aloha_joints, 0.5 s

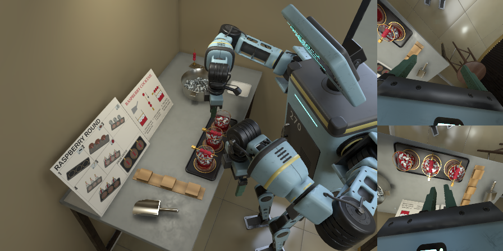R joints 116 42 -90 112 -77 95 -100, 408 -175 1134, 1 -1 -100, 16 99 -1, 20. L joints 124 39 -93 102 109 -97 63, 439 177 1189, 1 0 -100, 1 100 0, 110. Torso joints 500. Base. Camera 688 632 1970, -14 -66 -74, -98 20 1
[2.164, 0.676, -1.615, 1.772, 1.903, -1.698, 1.105, 1.00, 2.030, 0.732, -1.571, 1.963, -1.349, 1.658, -1.742, 0.18, 0.500, 0.000, 0.000, 0.000]

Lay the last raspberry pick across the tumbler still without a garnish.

[2.167, 0.677, -1.613, 1.773, 1.904, -1.700, 1.107, 1.00, 2.082, 0.668, -1.511, 1.759, -1.287, 1.769, -2.026, 0.18, 0.499, 0.000, 0.000, 0.000]
